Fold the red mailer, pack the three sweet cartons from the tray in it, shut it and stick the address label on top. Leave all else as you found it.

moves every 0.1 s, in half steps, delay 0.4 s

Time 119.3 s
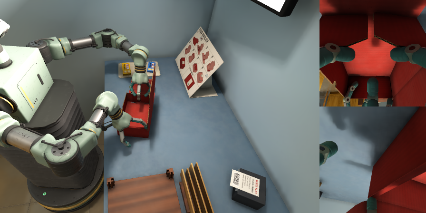C547 R482703391540592498519494598119t500438646i558531646m435536644e440641326 L487699452499593463589517543054t500535636i530483636m470483636e437649522

Ri496495501m554484497
Ri495495501
hold
Ri495495500
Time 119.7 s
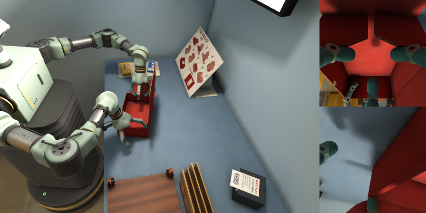C547 R482703391540592497519495598118t500438646i557531646m435536644e440641326 L487699452499593463589517543054t500535636i530483636m470483636e437649522

Ri494495500
hold
Ri494495501
Ri493495501
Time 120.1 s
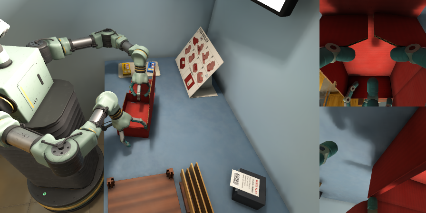C547 R482703391539592498519495598117t500438646i556531647m436537644e440641326 L487699452499593463589517542054t500535636i530483636m470483636e437649522

hold
Ri493495501
Rm554484496
hold
Ri493495500
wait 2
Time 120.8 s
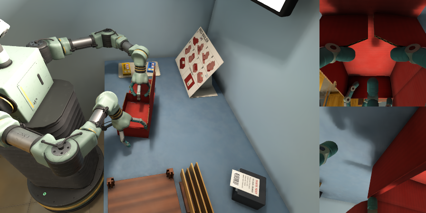C547 R482703391539592498519495598116t500438646i555531647m436537644e440641326 L487699452499593463589517542054t500535636i530483636m470483636e437649521

Li506504502
L499494503500496500500t500496497i500502499m502501498
Ri494494501 L503456501501492502500t500490496i488507495m512507495
L503426505503482505500t500481491i477514486m523513487
Ri495495501m553485496 L503416512507472508500t500479488i471516479m528516480
L498430524509464511500t500506502i506496501m494496501
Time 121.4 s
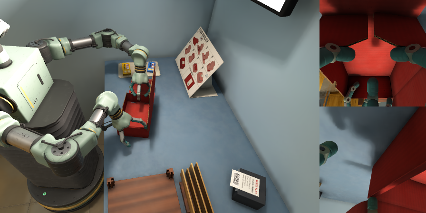C547 R482703391539592498519495598116t500438646i553531646m436537644e440641326 L487699452499593463589517542054t500535636i530483636m470483636e437649521

Ri496496500 L498452527509466511500
Ri497496500 Lt500514506
R482532494493496519500
L497498499503498501500
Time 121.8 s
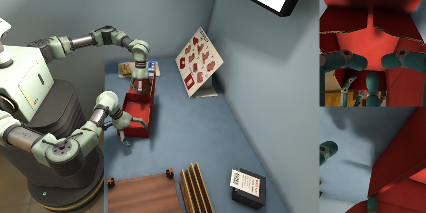C547 R482703392539592497519495598113t500438646i552530647m437536644e440641326 L488690453500594465584519551011t500517628i510495625m490494625e437643521

L499498498
Ri498496500
hold
R499498498500500500500
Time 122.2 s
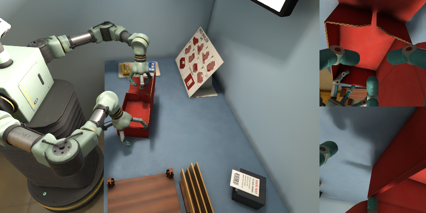C547 R482703392539592498519495598114t500438647i552530647m437536644e440641326 L488685457500595469575520563043t500530633i525486632m475485632e436639522

hold
Ri498497501
Ri499499501m533488495
Ri500500501m525490496
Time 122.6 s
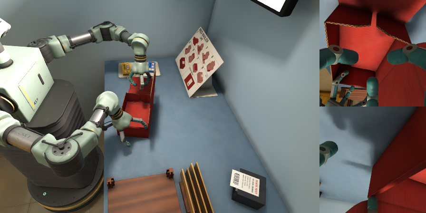C547 R482703392539592498519494598114t500438647i553531647m437536644e440641326 L488685457501595470575520564044t500530632i526485632m474485632e436639522

Ri500501500m522491498
Ri501502500m519492499
Ri501503499m516492500
R488526496494498513500i502502499m514492500 L497496499500498500500
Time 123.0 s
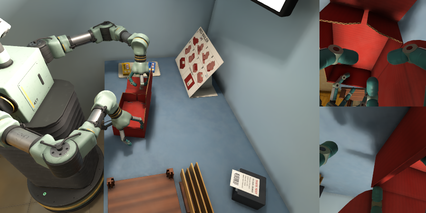C547 R483700392544590499519492598097t500438647i552528647m463531645e439640325 L488684457501595470575520564044t500530632i526485632m474485632e436639522

R487532494491498520500m512493501 L499494503501494502500
R484540493486498527500m510493501 L499492505502492503500
R483548492484498531500m510496501 L500490507502490503500
R485552490485500530500m511495502 L500484512505484504500
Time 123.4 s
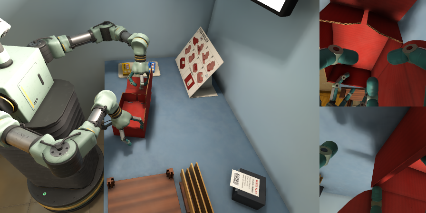C547 R483700392543590499518492598098t500438646i552530647m461531646e439640325 L488684457501595470575520564044t500530632i526485632m474485632e436639522

R489550490488500526500m515493502 L502474522508474509500
Rm523492503 L502464534510466513500
Rm526489503 L502460541511460514500
Rm495500500 L496464551513458513500
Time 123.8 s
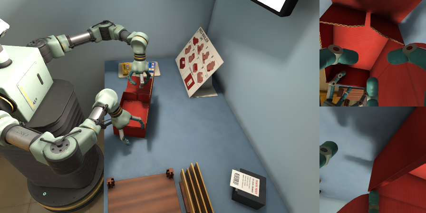C547 R481701392538593496517497599108t500438646i554531646m446532646e440639327 L487683458501596471571520567044t500530632i526485632m474485632e436638522

Rm485504499 L492476564513458511500
Rm484505498 L492492580514458508500
L498506590513456506500
L500516596513456506500
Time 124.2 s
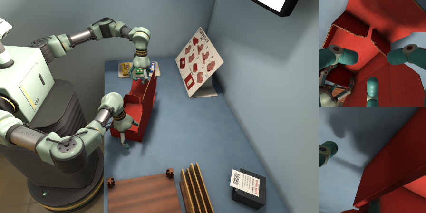C547 R480708391528596493517503599097t500438647i554531646m463526648e441641329 L489677465499597477552520583044t500530632i526485632m474485632e435632523

L502520599513456506500
L500532589513462506500
L499552568511470503500
L499582540508482502500
